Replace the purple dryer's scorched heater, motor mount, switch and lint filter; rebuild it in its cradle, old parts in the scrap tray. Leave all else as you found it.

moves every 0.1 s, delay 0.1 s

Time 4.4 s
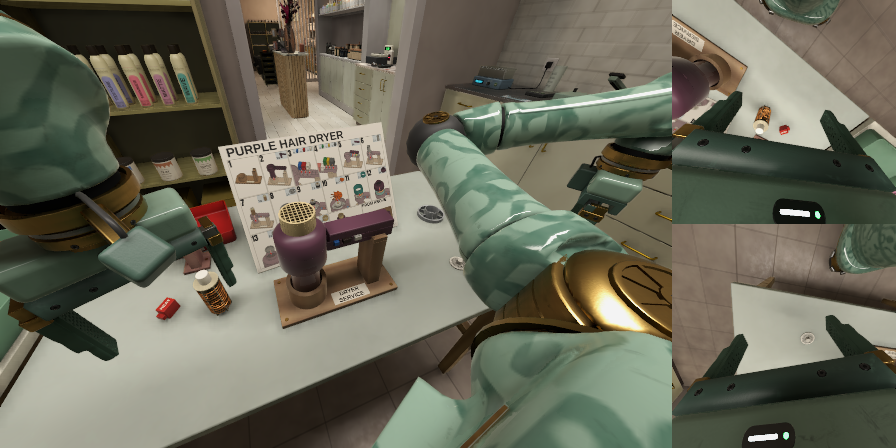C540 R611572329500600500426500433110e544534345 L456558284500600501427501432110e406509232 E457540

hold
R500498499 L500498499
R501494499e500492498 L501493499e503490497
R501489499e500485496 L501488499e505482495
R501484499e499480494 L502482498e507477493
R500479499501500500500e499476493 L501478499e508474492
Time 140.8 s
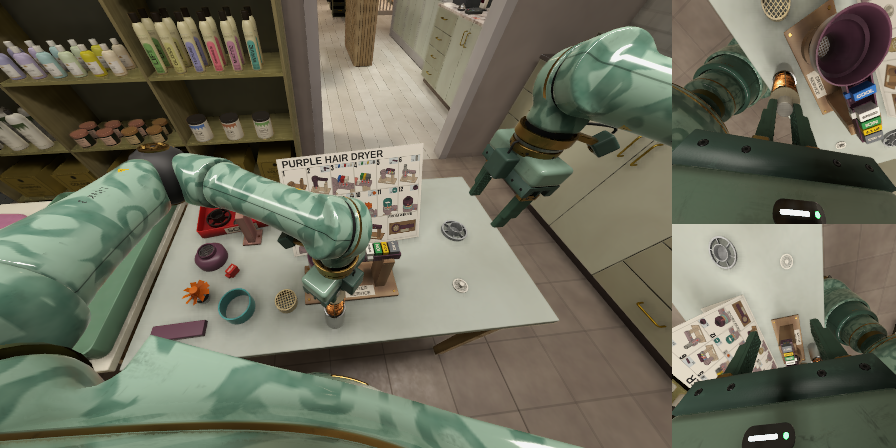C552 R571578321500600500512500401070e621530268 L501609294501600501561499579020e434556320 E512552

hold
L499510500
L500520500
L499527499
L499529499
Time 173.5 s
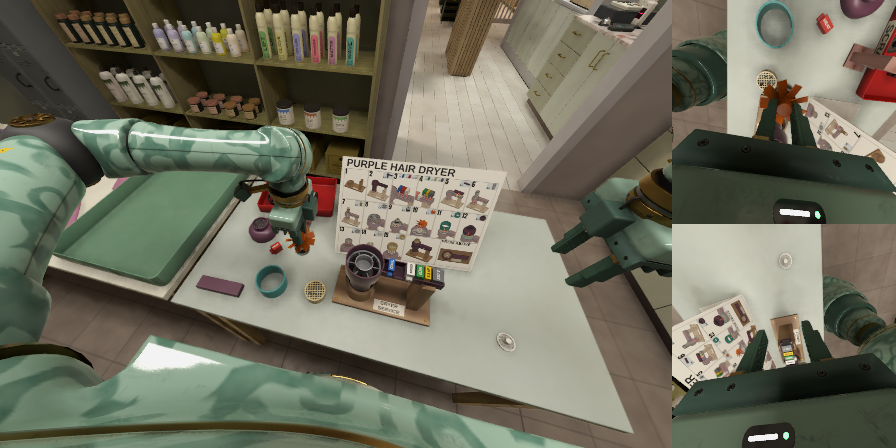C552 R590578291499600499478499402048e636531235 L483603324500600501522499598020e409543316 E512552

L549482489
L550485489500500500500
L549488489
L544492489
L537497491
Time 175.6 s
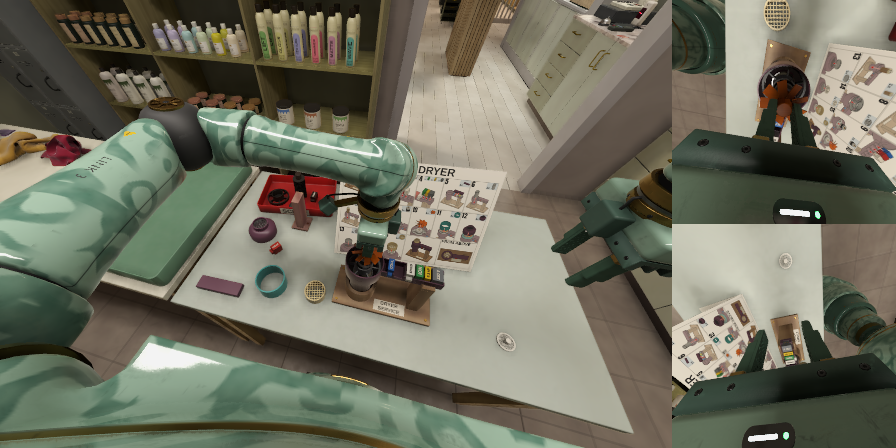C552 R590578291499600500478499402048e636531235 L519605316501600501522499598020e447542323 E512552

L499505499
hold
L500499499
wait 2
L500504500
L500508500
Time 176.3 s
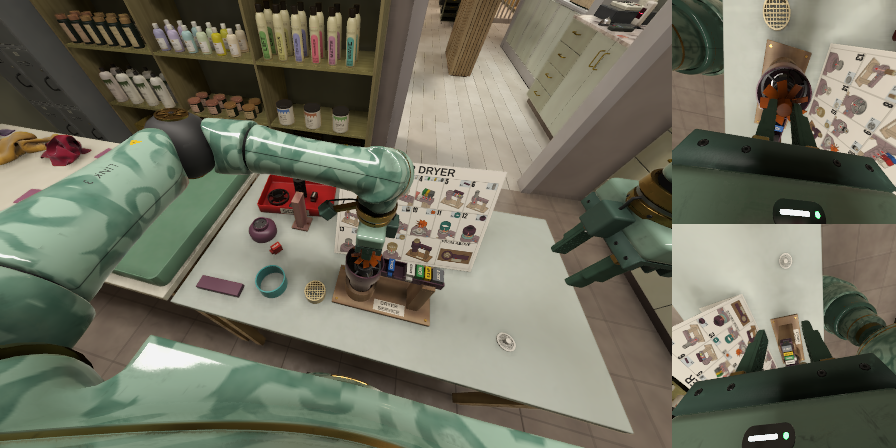C552 R590578291499600500478499402048e636531235 L519607316501600501522499598020e447545323 E512552

L500510499
L500508500
L499505499
L499502499
hold
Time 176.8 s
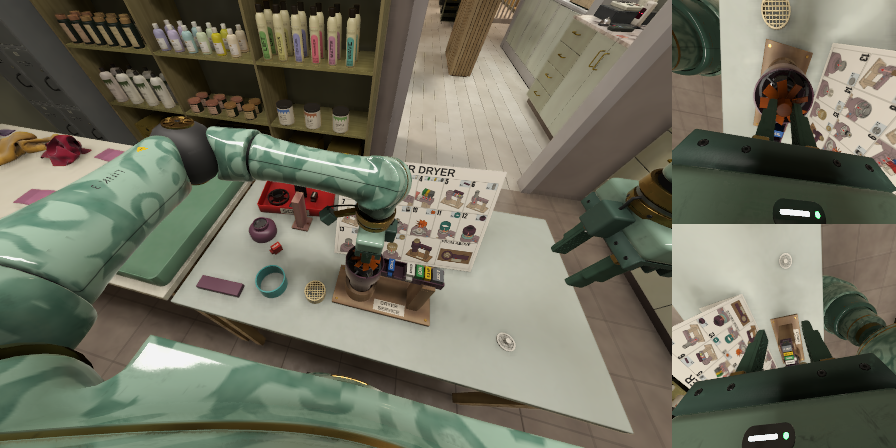C552 R590578291499600500478499402048e636531235 L519611316501600501522499598020e447548323 E512552

hold
L499501500
L499500500
hold
L500501499500500500512
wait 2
L499499500
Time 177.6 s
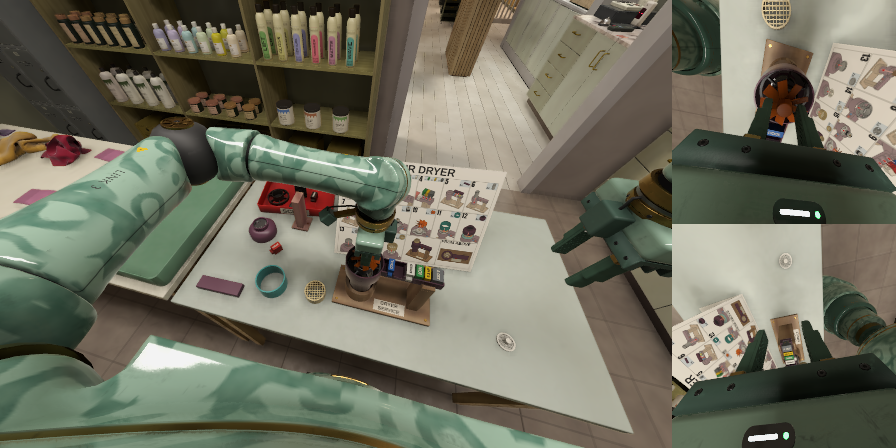C552 R590578291499600500478499402048e636531235 L519612316501600501522499598032e447548322 E512552

hold
L500499500
hold
hold
hold
L499491500
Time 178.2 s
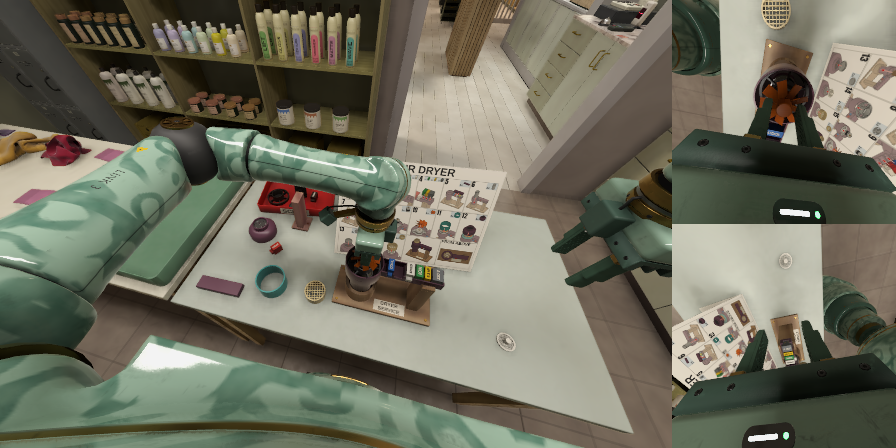C552 R590578291499600500478499402048e636531235 L519611316501600501522499598032e447548322 E512552

L498483500
L494483500
L488489500
L475495501
L462499501
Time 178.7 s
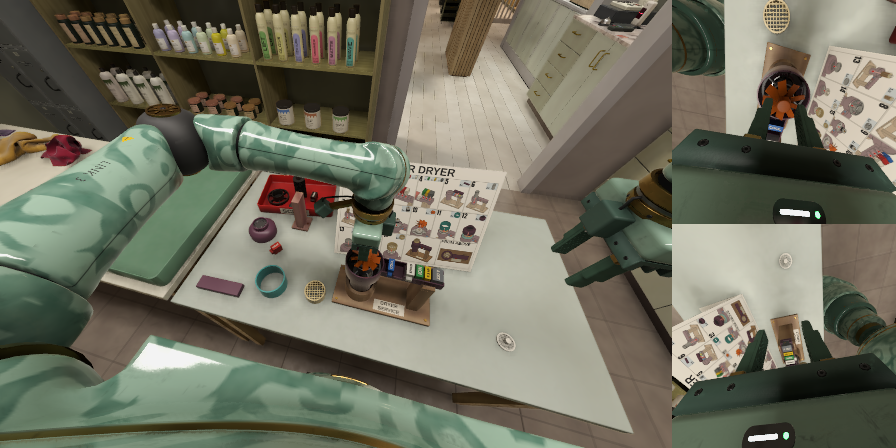C552 R590578291499600500478499402048e636531235 L516605316501600501522499598032e444543323 E512552

L453506502
L448513502
L448519502
L450522502499500501540
L451526502499500501540
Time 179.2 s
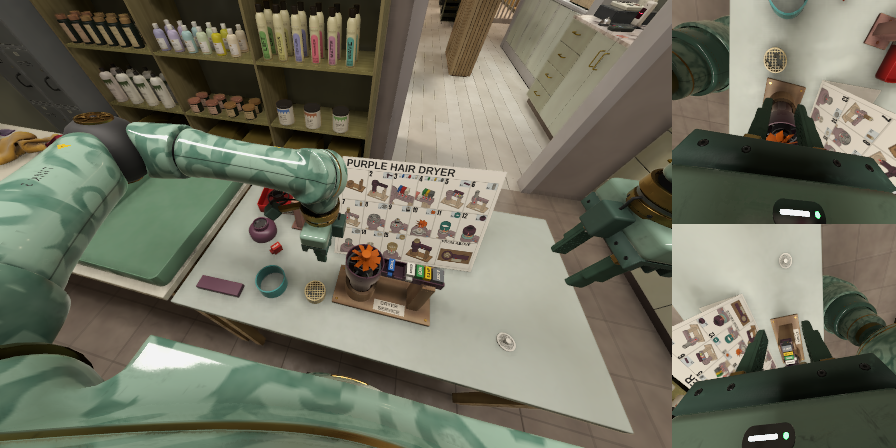C552 R590578291499600500478499402048e637531235 L492610318502600501522499598032e420546320 E512552

L453529502500500500540
L455532501500500500536
L458534501
L460536502
L464536502
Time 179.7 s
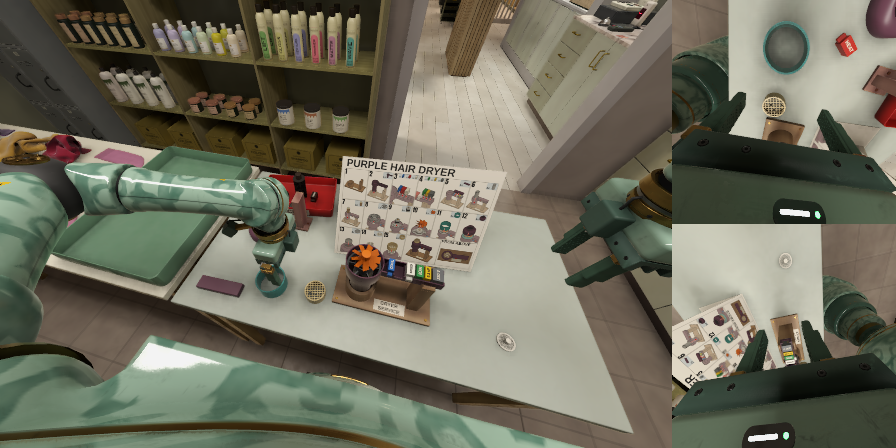C552 R590578291499600500478499402048e637531235 L467626319501600500522500597101e398554307 E512552

L472533501
L481527500
L490523500
L497519500
L500511500
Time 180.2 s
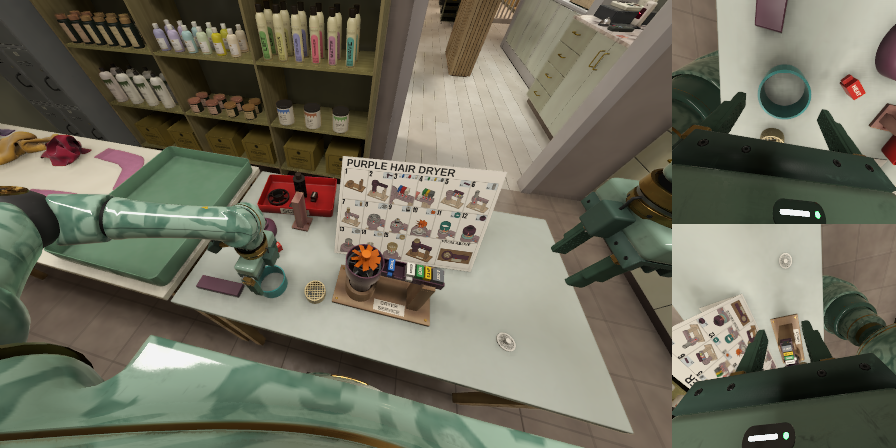C552 R590578291499600500478499402048e637531235 L454643319501600500522500597101e390559299 E512552

hold
hold
hold
L500500500
hold
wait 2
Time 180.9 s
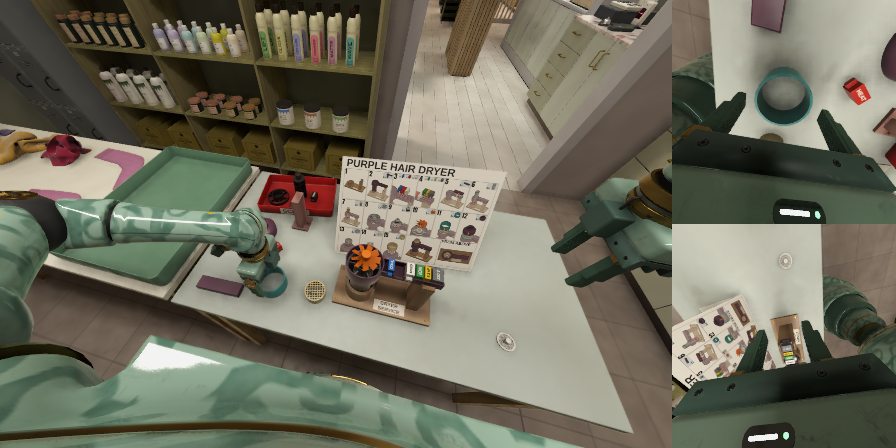C552 R590578291499600500478499402048e636531235 L454646320501600500522500597101e391561299 E512552

L500506499
L500512500501500500500
L499516500
L499514500
L500509500
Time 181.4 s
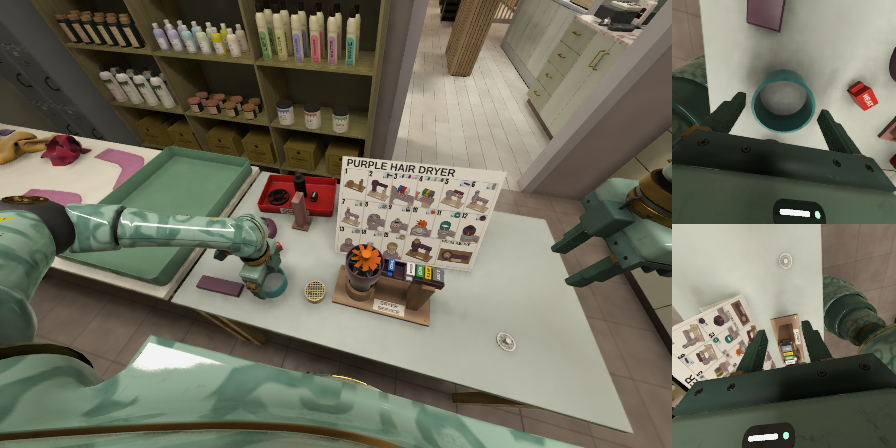C552 R590578291499600500478499402048e636531235 L454651320500600501522499597101e392563299 E512552

hold
hold
L500499499500500500477
hold
hold
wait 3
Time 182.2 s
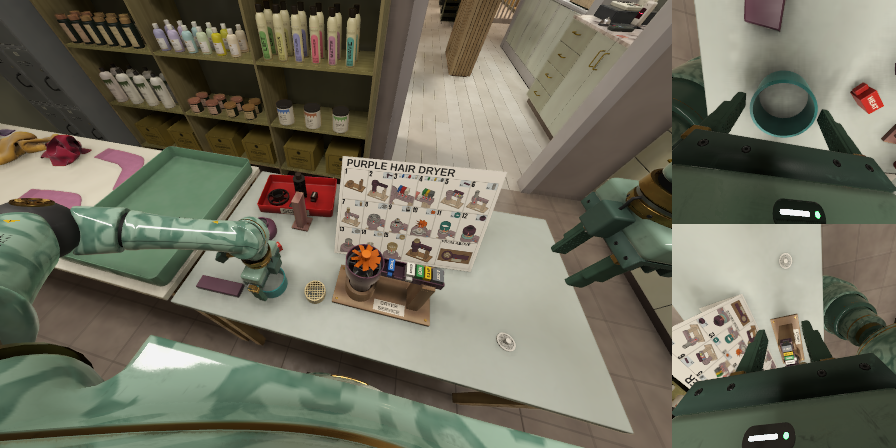C552 R590578291499600500478499402048e636531235 L454652320500600501523499597092e393564299 E512552

hold
hold
L499500500500500500493
L499500500500500500504
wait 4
L500488499
L501475498
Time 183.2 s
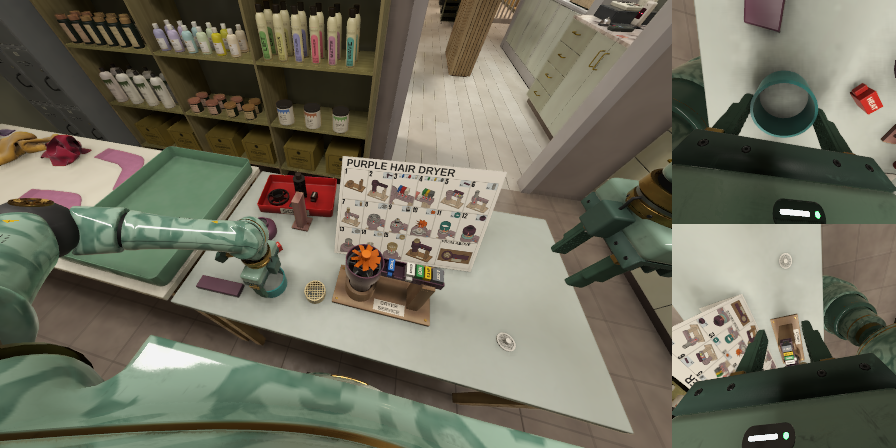C552 R590578291499600500478499402048e636531235 L454652320500600501523499597083e392563299 E512552

L505462495
L510455491
L516452487
L521452484
L527454483
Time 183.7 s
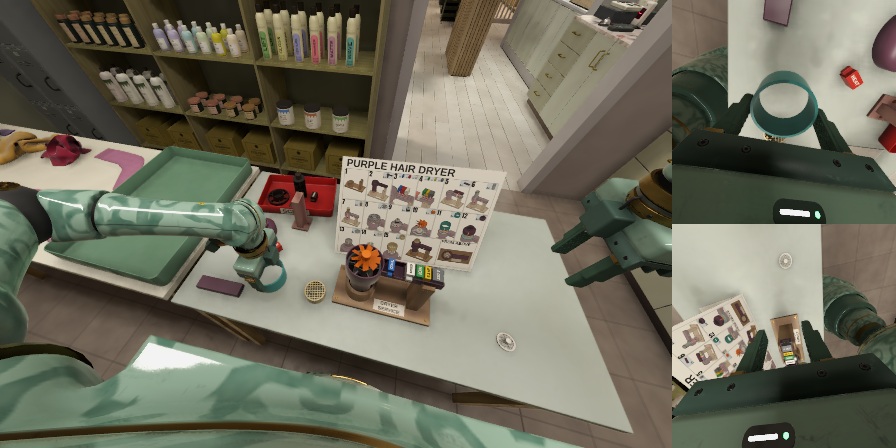C552 R590578291499600500478499402048e637531235 L459630315501600502522498597083e391555302 E512552

L531456484
L535459486
L538462488
L542465491500500501500
L545468494
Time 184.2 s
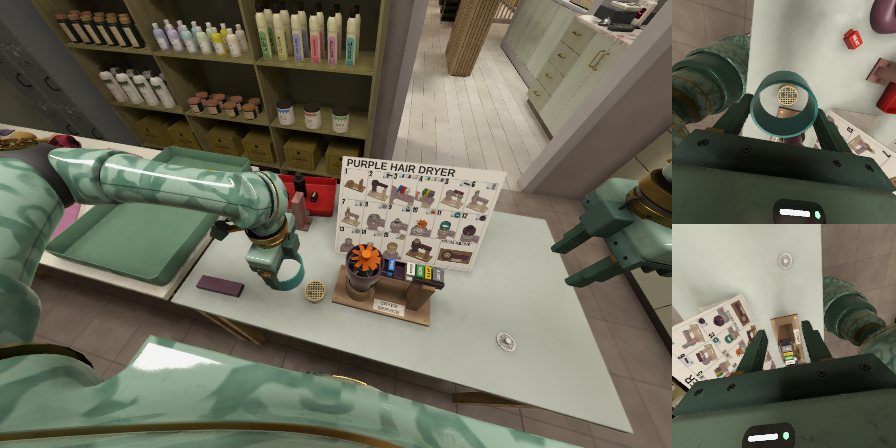C552 R590578291499600500478499402048e636531235 L475610309501600501522498598083e403547312 E512552

L548473499
L550478504
L551483509
L551488513
L547495516
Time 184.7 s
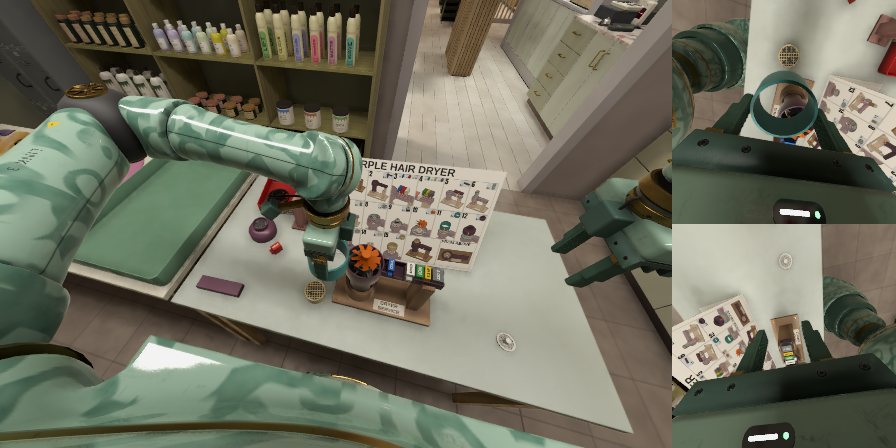C552 R590578291499600500478499402048e636531235 L500597309500600501522499598083e430537323 E512552

L539501517
L525506514
L513510509
L505515504
L501518501
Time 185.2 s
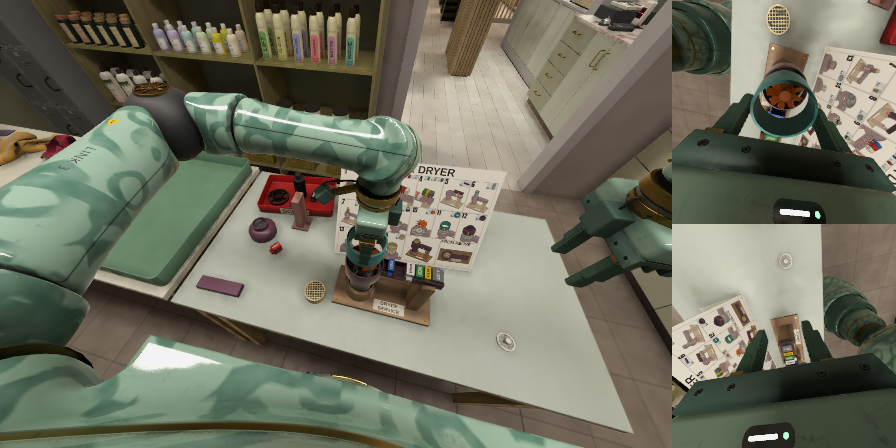C552 R590578291499600500478499402048e636531235 L518599316500600501522499598083e447539323 E512552

L500512500
Le498507500
L499500500
L499500500
hold
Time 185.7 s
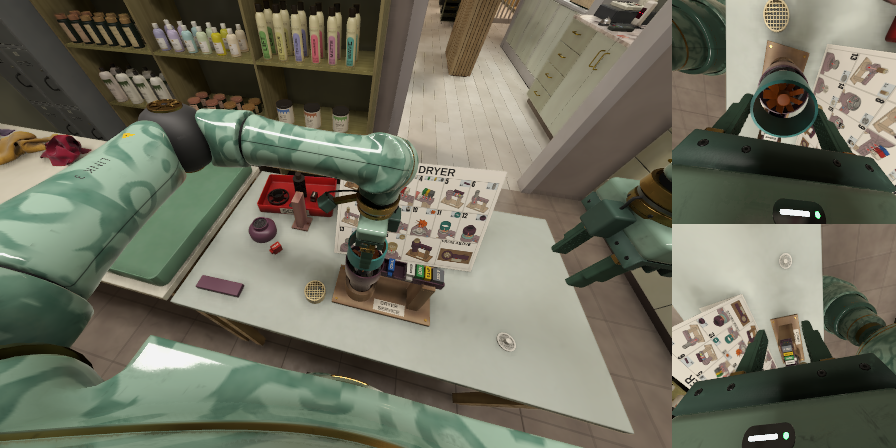C552 R590578291499600500478499402048e636531235 L518602316500600501522499598083e446542323 E512552

hold
hold
L500507499
L500514499499500499500
L500515499
L500513500
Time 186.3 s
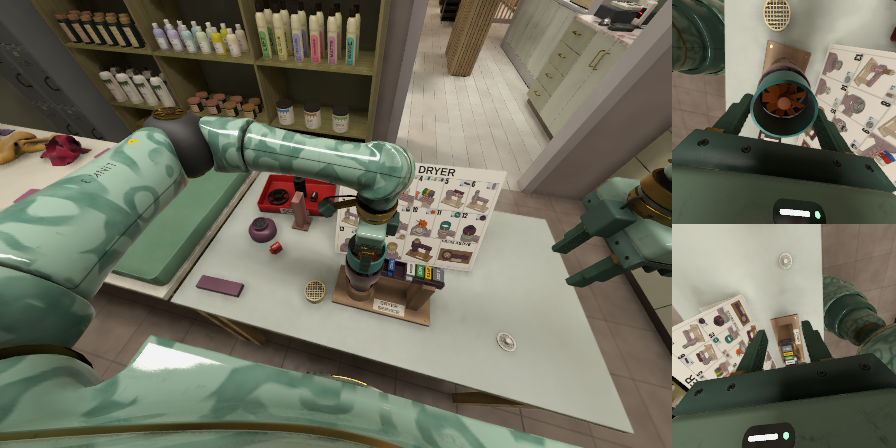C552 R590578291499600500478499402048e636531235 L518606316501600500522499598083e446545323 E512552

L500511499
L500508499
hold
L499505500
hold
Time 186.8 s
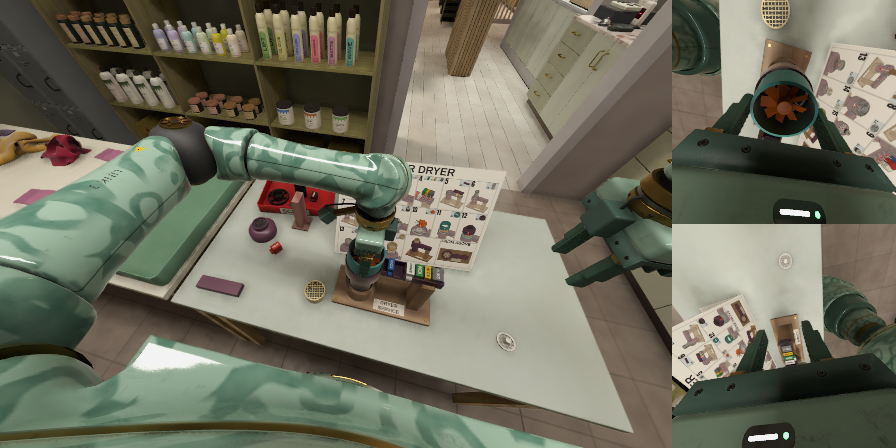C552 R590578291499600500478499402048e636531235 L519610316501600502522498597083e446548323 E512552

hold
hold
L498496499
L498490499
L499490500
hold
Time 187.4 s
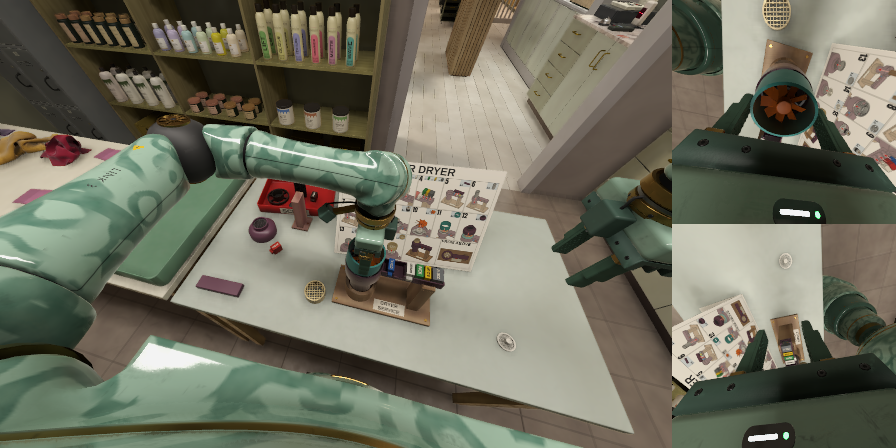C552 R590578291499600500478499402048e636531235 L518608316501600501522499598083e446547322 E512552

hold
L500499500
hold
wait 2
L501503499
L502507499
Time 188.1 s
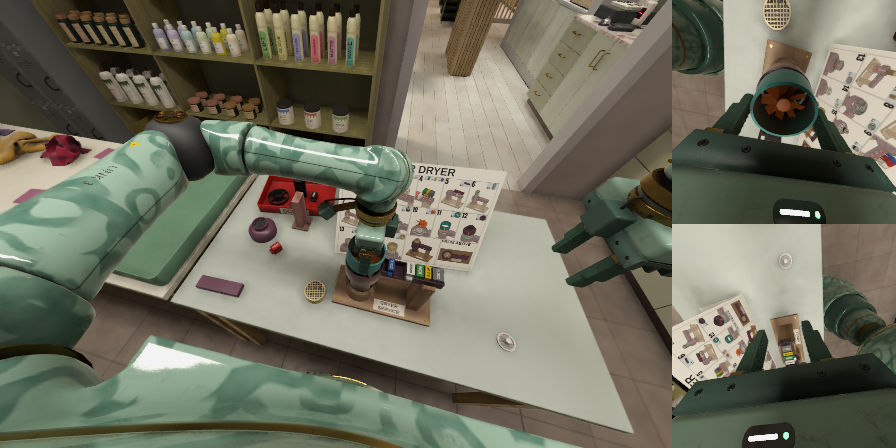C552 R590578291499600500478499402048e636531235 L518607316501600501522499598083e446546323 E512552

L502509499
L501508500
L500505500
hold
hold
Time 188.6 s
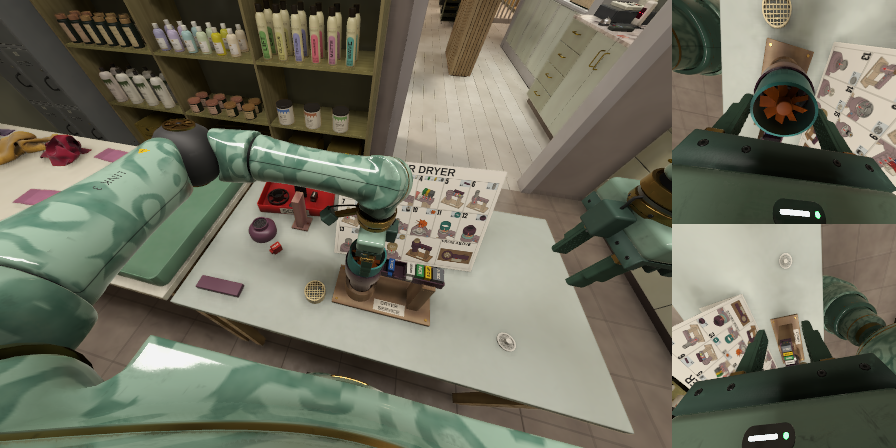C552 R590578291499600500478499402048e636531235 L519611316501600500522499598083e447548322 E512552

L499505500
L499509500
L500511500
L500510499
L500506499
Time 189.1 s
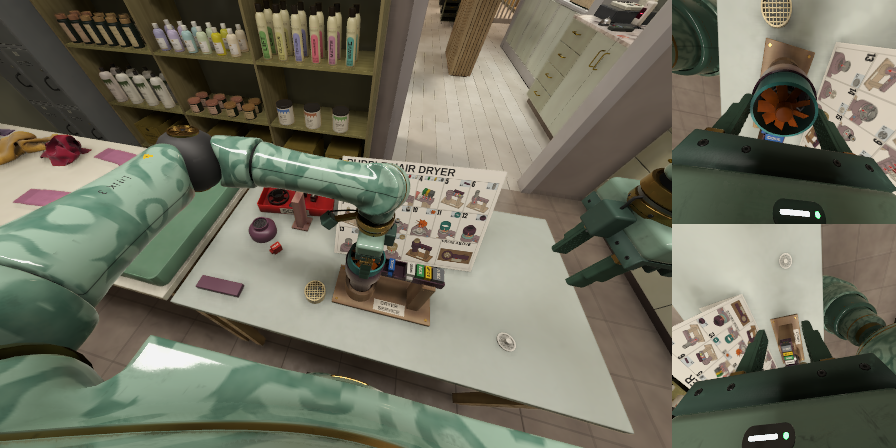C552 R590578291499600500478499402048e636531235 L519615316501600500522499598083e447551322 E512552

hold
hold
L500501500
hold
hold
L500500500501500500516
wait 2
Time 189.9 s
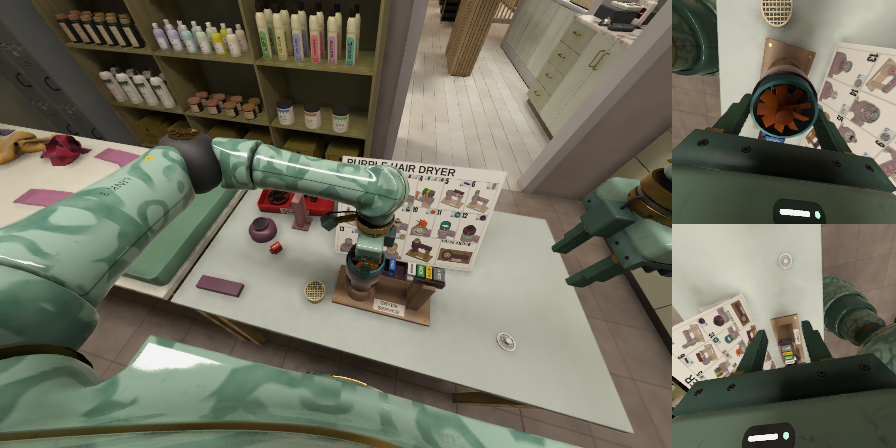C552 R590578291499600500478499402048e636531235 L519615316501600500522499598098e447551322 E512552

hold
hold
hold
L499490500
L499481500
L497479501
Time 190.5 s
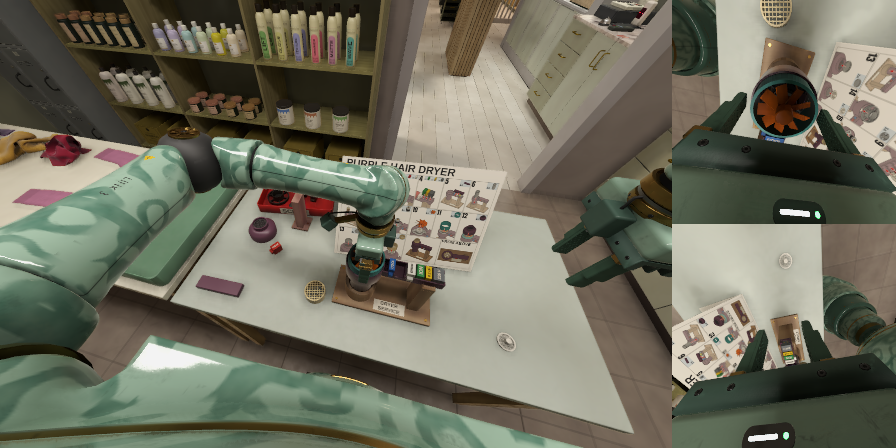C552 R590578291499600500478499402048e636531235 L519613316501600501522499597099e447549322 E512552

L492482504
L482482511
L472481517
L463483523e462494498
L457487526
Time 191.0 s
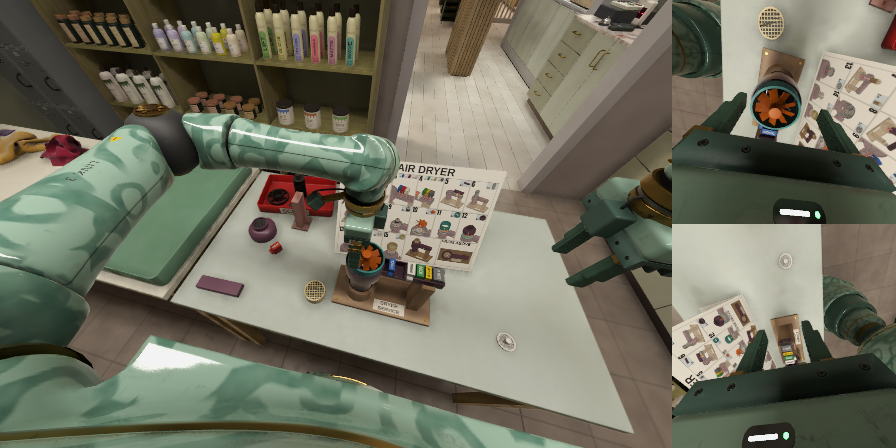C552 R590578291499600500478499402048e636531235 L512604320501600501522499598099e439543323 E512552

L454493528
L453498529500500500470
L454503529
L454508529
L455512528
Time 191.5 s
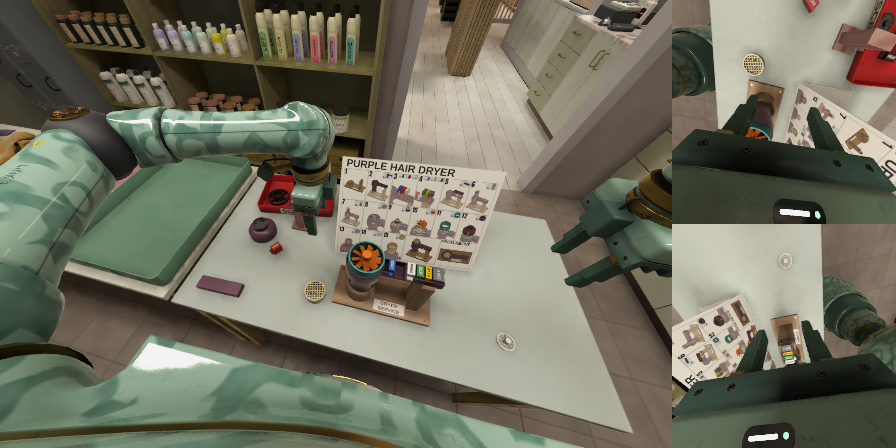C552 R590578291499600500478499402048e636531235 L486602337502600500522499597069e413544318 E512552

L455516528
L457520527
L458523526
L459527525
L461529524
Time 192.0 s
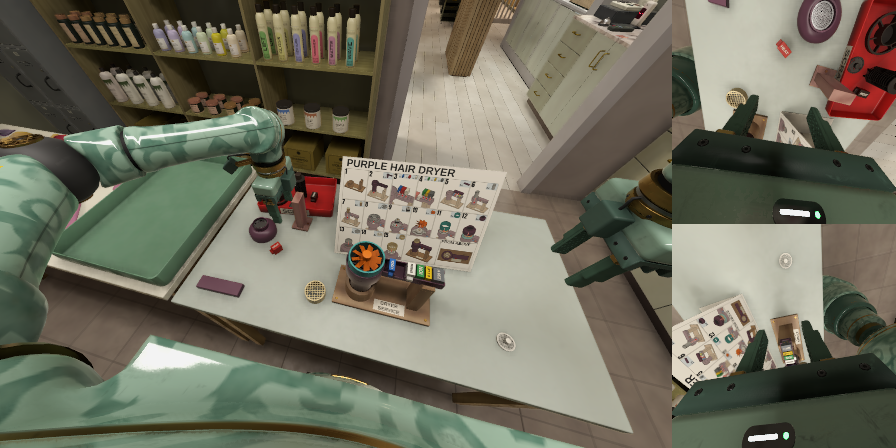C552 R590578291499600500478499402048e636531235 L465610350501600500522500598069e403549312 E512552

L463532523
L465535523
L467536521
L470537519
L478532514
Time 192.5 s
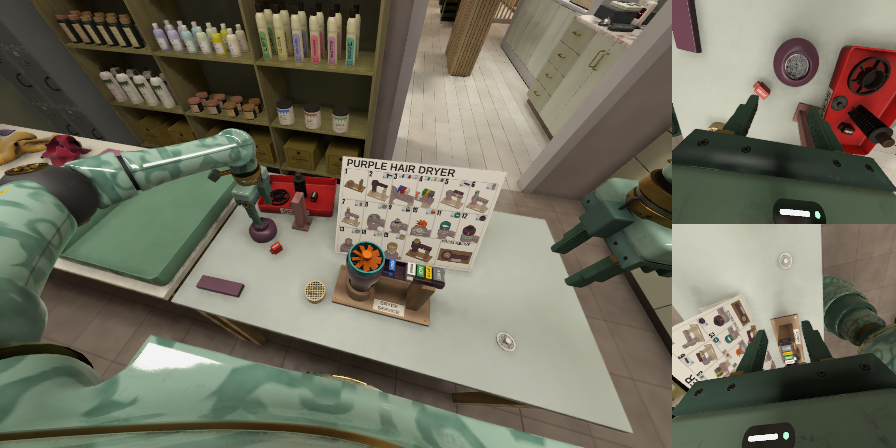C552 R590578291499600500478499402048e636531235 L445628363501600500522500597069e400557308 E512552

L486526509
L494522505
L499518502
L501511500
hold
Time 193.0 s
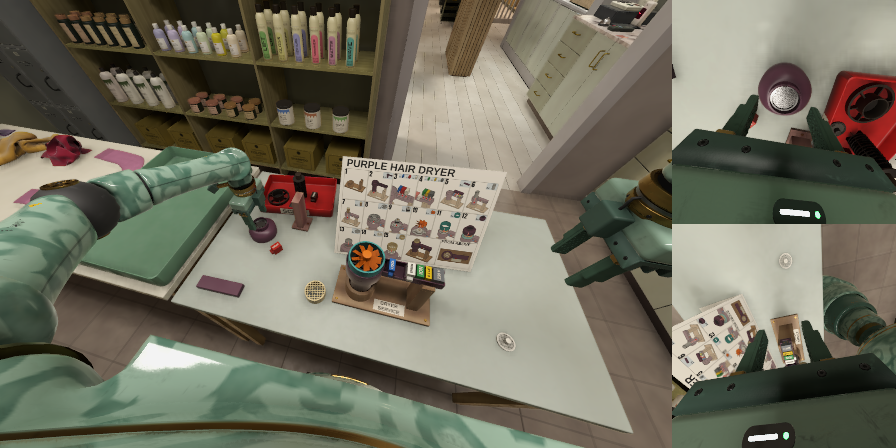C552 R590578291499600500478499402048e636531235 L437642367501600500522500597069e403564308 E512552

hold
hold
hold
L500505500
L499510500
L499512500501500500500
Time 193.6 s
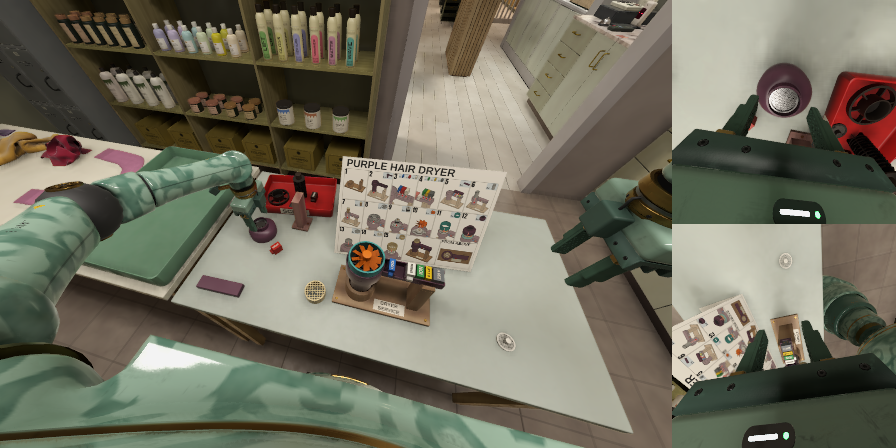C552 R590578291499600500478499402048e636531235 L437645367501600500522499597069e404565308 E512552

L500511500
L500507500
hold
hold
L500499499500500501460
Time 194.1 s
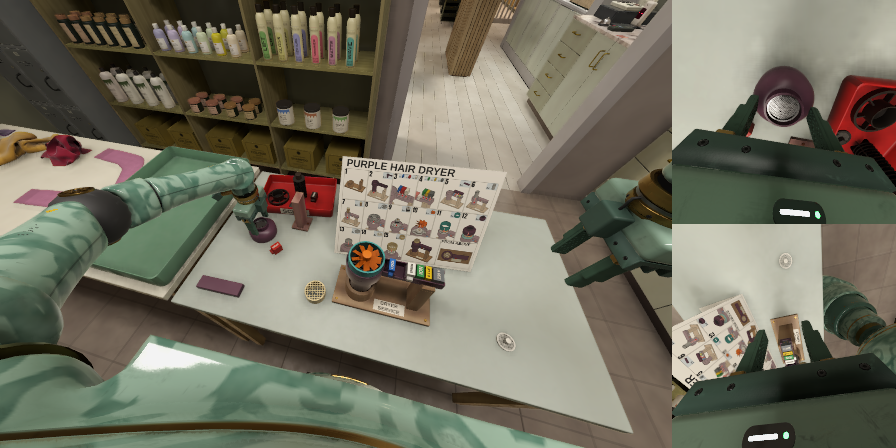C552 R590578291499600500478499402048e636531235 L437649367501600501522499597069e405567307 E512552

L500499499500500501460
L500499500500500500460
L500500500500500500490
L500500500500500500490
L500500499500500500490
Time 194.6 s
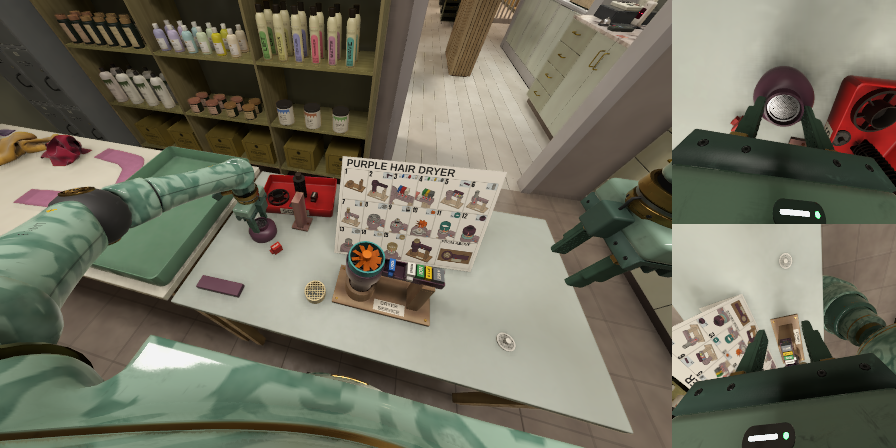C552 R590578291499600500478499402048e636531235 L437648367500600501522499597051e406567307 E512552

hold
hold
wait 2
L500489500500499500500
L501478499500497500500
L505469497500491500500
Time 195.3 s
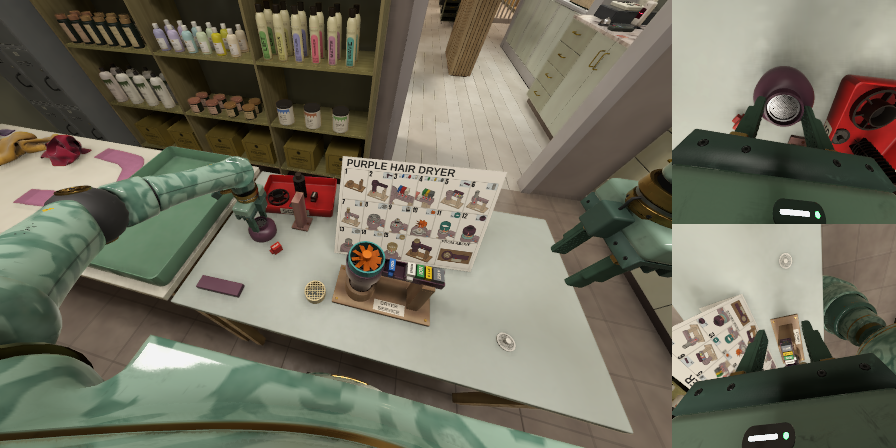C552 R590578291499600499478499402048e636531235 L437644367500600501520499598051e404565307 E512552

L511464494500485499500
L518461489499479500500
L525460484499473500500
L532463481499468500500e498479506
L535466479499465499500
